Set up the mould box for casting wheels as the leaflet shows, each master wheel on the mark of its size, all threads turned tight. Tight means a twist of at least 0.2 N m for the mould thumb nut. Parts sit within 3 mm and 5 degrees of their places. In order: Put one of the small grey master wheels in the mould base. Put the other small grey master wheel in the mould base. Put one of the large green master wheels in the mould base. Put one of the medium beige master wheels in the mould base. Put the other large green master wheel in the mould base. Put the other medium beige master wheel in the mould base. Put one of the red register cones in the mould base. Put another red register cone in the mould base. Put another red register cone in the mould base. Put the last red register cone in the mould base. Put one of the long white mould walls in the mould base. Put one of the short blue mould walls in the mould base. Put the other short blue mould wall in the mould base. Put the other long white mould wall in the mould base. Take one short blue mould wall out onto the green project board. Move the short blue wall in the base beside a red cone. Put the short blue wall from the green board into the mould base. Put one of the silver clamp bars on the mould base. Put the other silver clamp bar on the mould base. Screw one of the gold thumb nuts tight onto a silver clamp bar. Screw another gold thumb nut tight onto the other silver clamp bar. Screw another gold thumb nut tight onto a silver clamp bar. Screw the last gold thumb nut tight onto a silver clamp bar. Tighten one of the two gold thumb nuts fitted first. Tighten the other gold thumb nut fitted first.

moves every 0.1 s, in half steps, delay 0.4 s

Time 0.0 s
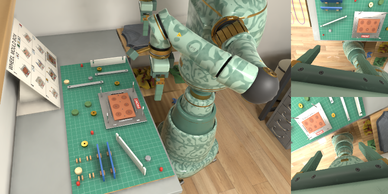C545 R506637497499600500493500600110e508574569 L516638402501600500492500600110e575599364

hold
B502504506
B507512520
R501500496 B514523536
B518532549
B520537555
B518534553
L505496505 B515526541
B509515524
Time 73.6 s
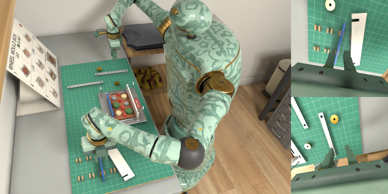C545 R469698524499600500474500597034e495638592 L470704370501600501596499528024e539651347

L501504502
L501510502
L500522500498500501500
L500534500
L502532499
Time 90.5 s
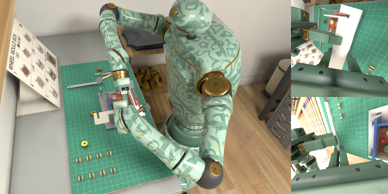C545 R491683413520570431481571567005e467634521 L483684411480570569520572433043e556667341

L502500501498500501523
hold
L502500499498500499500
hold
L501496498
L507482486
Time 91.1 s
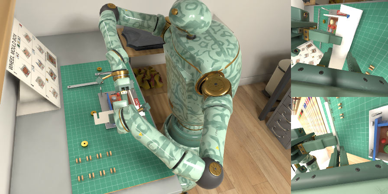C545 R491683413520570432481571567005e467634521 L483684411480570569520571433058e556667341

L511466470
L514458461
L514460459498500499500
L515482457484500494500
R501498502504500501500 L517504450466500490500
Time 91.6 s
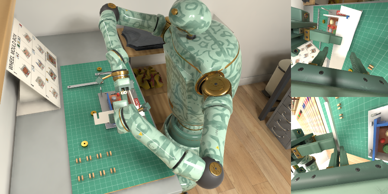C545 R491683413519571432481571568005e467634520 L484682409481571568521571432066e557665340

R496496507525500508500 L525520439451502486500
R493494514549500514500 L529526430441502483500
R496496518570500520500 L531528425437500482500
R496498518579500524500 L530526426437500482500
R496496518575500523500e574456384 L527524432444500484500
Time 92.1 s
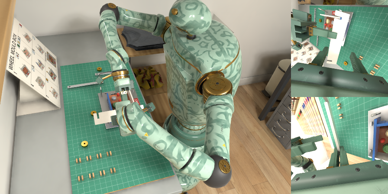C545 R491683413519573434480568570005e468631518 L488678397484581556524558422066e559659339

R496496518563498520500e559492403 L521520447453500486500
R493500527539490512500e518516454 L512510470471500491500
R486502539516480506500e488514508
R473502568502466501500e459512557
R464504590500454500500 L501500502
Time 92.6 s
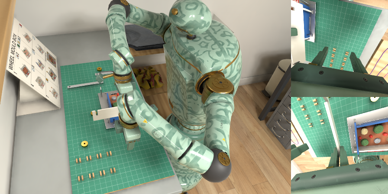C545 R489682417504599488473513595005e484618493 L495685378498600509528509405066e556652340

R459504602500448500500
R457506607502444499500
R457506609502444499500
R457506609502444501500
R457506609502442501500
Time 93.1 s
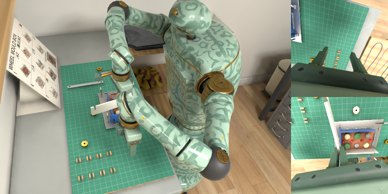C545 R483683433500600499447501585005e474623508 L496685376500600500528500404066e555651340

R457506609502442501500
R457506609502444499500
R457508609502444499500
R457506609502444499500
R457506607502442501500
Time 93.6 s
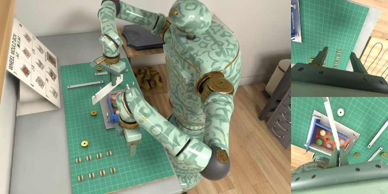C545 R471685461499600499412500548005e467631536 L496685376500600500528500404066e556651340

R459508607502444501500
R459510602502448499500
R470512579502460499500
R479512551502472499500
R490508525
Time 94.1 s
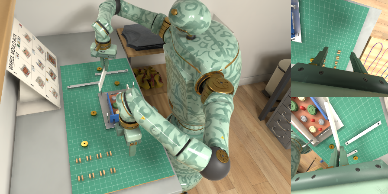C545 R460687489499600499400499499005e471642562 L496685376500600500528500404066e555651340

R498502509500496500500
hold
hold
R500498500 L500504515500500500460
L495510535500500500460
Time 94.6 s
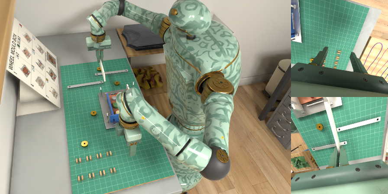C545 R454689504500600500404500473005e475647572 L496685376500600500528500404066e555651340

L489518565500500500473e462498512
L483526590
L481532607
L479536613
L478534618
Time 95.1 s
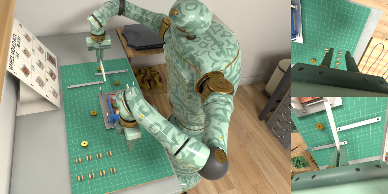C545 R454689504499600500404499473005e475647572 L495687381501600500528500404024e551651341

L478534618
L479532613
L482530602
L486522576
L491514550
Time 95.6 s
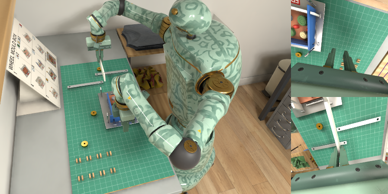C545 R454689504499600500404500473005e475647572 L490696409501600499528499404024e529653353

L496506524
hold
hold
hold
hold
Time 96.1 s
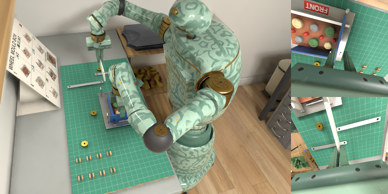C545 R454689504499600500404499473005e475647572 L486702429501600499528499404024e517655364

hold
L502498499
hold
hold
L500498500
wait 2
L501506502
L501514502
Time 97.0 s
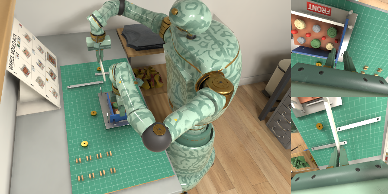C545 R454689504499600500404499473005e475647572 L486702429501600500528500404024e517655364

L502526501
L502534501
L502526499
L500512500502500499476
hold
hold
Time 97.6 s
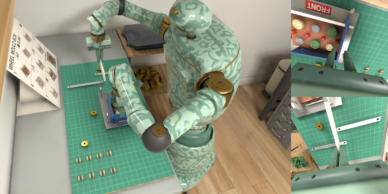C545 R454689504499600500404499473005e475647572 L486706429501600500528500404024e517659364

hold
hold
L502486501
L502468501
L502442501
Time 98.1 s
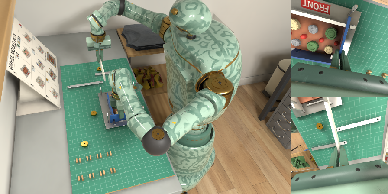C545 R454689504499600500404499473005e475647572 L486708429501600501528500404005e517660364

L499416498500498500500
L497374482500486500500
L497360459500468500500e531394485
L495446427500442500500
L491554397499418498500
L488584381499408498500
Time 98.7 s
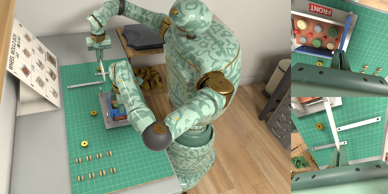C545 R454689504499600500404499473005e475647572 L486695429501600501530500405005e518646363

L490550380498406501500
L491522384498406501500
L491518384498408501500
L489520385498410501500
L490518393498416501500
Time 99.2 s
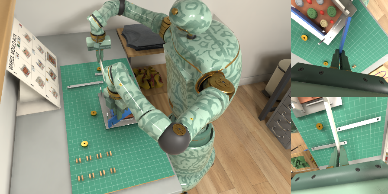C545 R454689503500600500404500473005e475647572 L483692406501600501580500440005e533645351

L493512419498436501500
L497506449498460501500
L499504475498480501500
L500500492
L500498500500500500500
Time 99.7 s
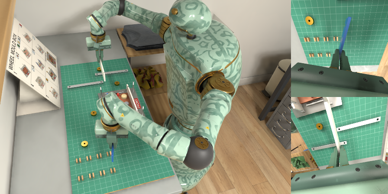C545 R454689504499600500404499473005e475647572 L480698377500600500599499516005e545646344

hold
L501500502
L502510501
L502522499500502500500
L502534499
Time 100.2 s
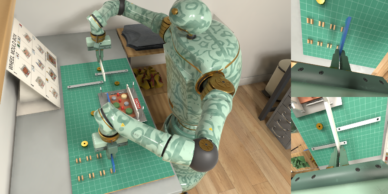C545 R454689504499600500404499473005e475647572 L480698372500600500596500529005e546646344

L500538500
L500530500
L502520499
L502514501
L502512501
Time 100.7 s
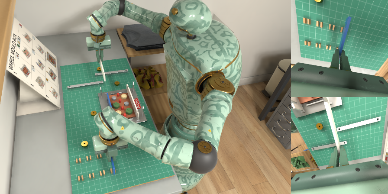C545 R454689504499600500404499473005e475647572 L480705372501600500596499528005e546650343

L500510500
L500510500
L502510499
L502508499
hold
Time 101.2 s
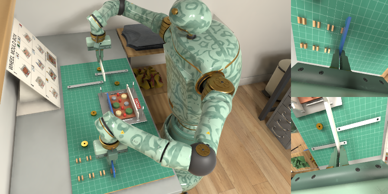C545 R454689504499600500404499473005e475647572 L480709372500600500596500528005e546652343

hold
L501502502500498500513
hold
L500500500
hold
hold
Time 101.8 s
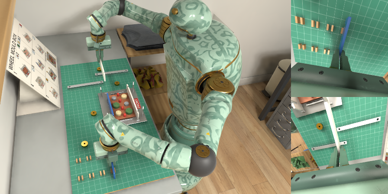C545 R454689504499600500404499473005e475647572 L480711372500600501596500528005e547653343

hold
hold
hold
hold
hold
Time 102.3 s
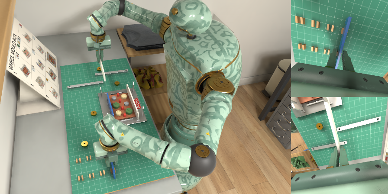C545 R454689504499600500404499473005e475647572 L480711372500600501596500528018e546653343

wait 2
L502496501
L502476501
L501458502500502500506
L500462515
L497476534
L495482566
L492478593
L492474614
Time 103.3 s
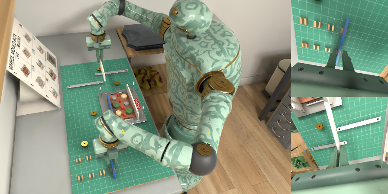C545 R454689504499600500404499473005e475647572 L480705374500600501596500528024e546650343

L490474623
L488474625
L488474623
L490474623502498499500
L490478623
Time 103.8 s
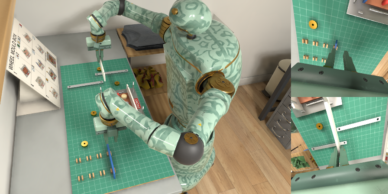C545 R454689504499600500404499473005e475647572 L478700397500600500596500528024e533644351

L492500616
L492522602501500502500
L494536570
L495534543
L498522517
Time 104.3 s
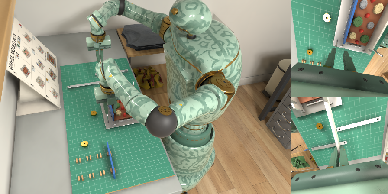C545 R454689504499600500404499473005e475647572 L475695429501600500596499529024e516637369

L500508506
hold
hold
L502508499
L502516499
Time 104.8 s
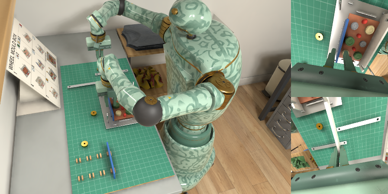C545 R454689504499600500404499473005e475647572 L474702440500600500596500529024e510640377

L501528498
L499534498
L500526500
L502512501500500500476
hold
L502500499
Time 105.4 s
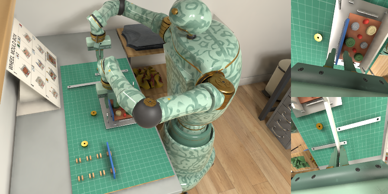C545 R454689504499600500404499473005e475647572 L474706440500600500596500529024e509644376

hold
L500498500
L500488500
L503474497500498500500
L515452477500482500500
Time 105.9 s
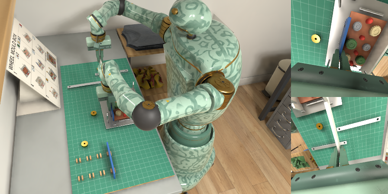C545 R454689504499600500404499473005e475647572 L474709440500600500596499529005e509645376

R502498499 L528436457500464500500
L540434435502446499500
R503498497 L549442422501436498500
R506500484 L553450413499428498500
R511502466 L554456411499426498500
R520506435 L558478408499424498500
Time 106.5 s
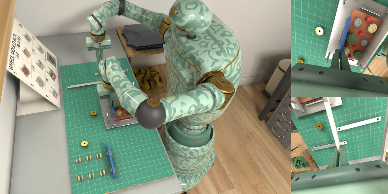C545 R454689504499600500404500473005e475647572 L477698434500600500590500545005e516635369

R527510408 L558500408499424498500
R533512392 L556516408499424498500
R534510387 L552520416499430498500
R535508385 L541516437499448498500
R536512387 L526510460499466498500
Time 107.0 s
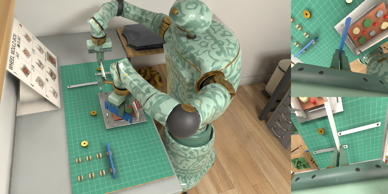C545 R457690494499600500404500473005e470646561 L491689411500600501544499590005e539627352

R530532398e488524402 L513506480499482498500
R526552414
R519554439
R513540463 L501498502
R506520484
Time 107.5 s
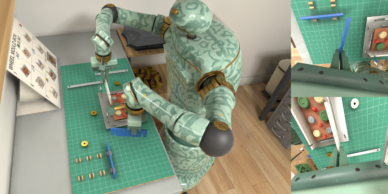C545 R465694465499600501404500473005e464645534 L501693394500600501498499600005e554630345

hold
hold
hold
hold
hold
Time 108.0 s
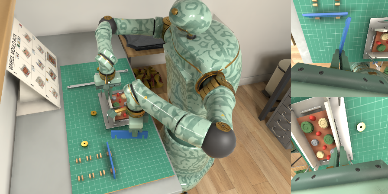C545 R469704453499600500404499473005e464652525 L501693394501600501497499600005e554630345

R501500502
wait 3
R502502501
R502508501
R500512500
R500512500
R500510500
R502510501
hold
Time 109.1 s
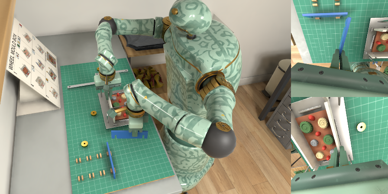C545 R469706453499600500404499473005e464653525 L501693394501600501497499600005e554630345

hold
hold
R500502500499500498510
R500500500499500498509
hold
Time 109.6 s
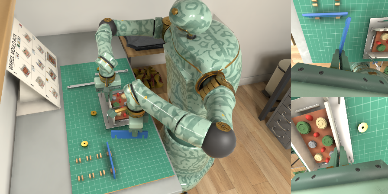C545 R468708453499600500404499473005e464654525 L501693394501600501497499600005e554630345

hold
hold
hold
hold
hold
R502486501 L500496508
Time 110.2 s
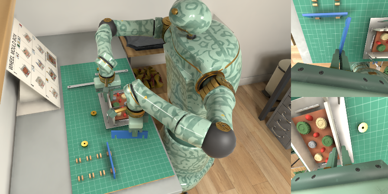C545 R468708453500600500404500473014e464655525 L501693394501600501497499600005e554630345

R502466501 L496494524500498500500
R502452506501502502520 L491490550498496501500
R500450516500510500500 L482486579500492500500
R500452539500524500500 L478482601501490502500
R499452566500542500500 L477480612501490502500
R502468593500560500500 L476484616502490501500
R504494613500574500500 L476490618502488501500
R503512626501580498500e525492624 L476500618502488499500
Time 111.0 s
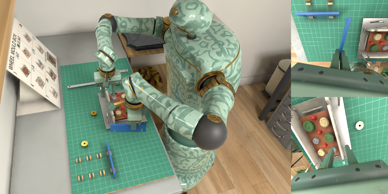C545 R469698455500600500403500478034e464646529 L498691406501600500493500600005e541623353

R502514630501582498500 L474508619501490502500
R502512630502582499500 L474516619501490502500
R504510628500582500500 L476516616502488501500
R504508623500580500500 L477516614502488501500
R503508619501576498500 L476518610502490501500
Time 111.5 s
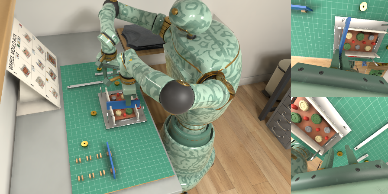C545 R469695482499600499407500536034e470640558 L492689436501600500483501599005e521614376

R502508599501564498500 L480518593502492501500
R502506568502544499500 L486514564502494501500
R502502537502524499500 L491506536
R500500515502510499500 L495502514501498502500
hold
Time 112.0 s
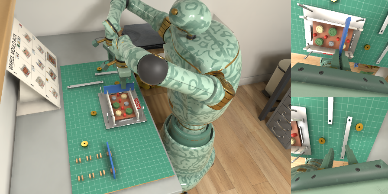C545 R469698514500600499452501588034e487642586 L485694465501600500474501597005e509616403

hold
L502498499
L502500499
L499502498
L499506498
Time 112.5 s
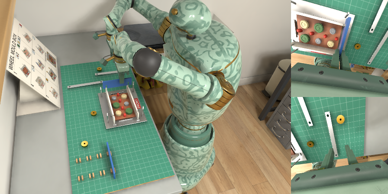C545 R469698521500600500467500594034e491643590 L484696472500600500472500596005e508617407

L499506498
L502508499
L502508499
L502510499
L500514500
L500520500
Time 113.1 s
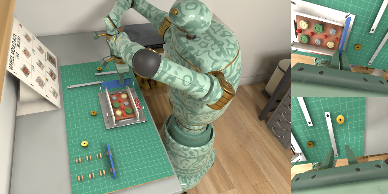C545 R469698521500600500466500594034e491643590 L484697471500600500472500596005e508618407

R502500501 L501522502
L502520499
L502514499
L502512499
L500516500
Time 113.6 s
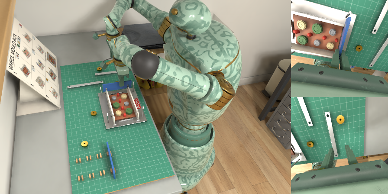C545 R469698521500600500466500594034e491643590 L484701471500600500472500596005e506620408

L500518500
L502516499
L502512499
L502510499
L500508500
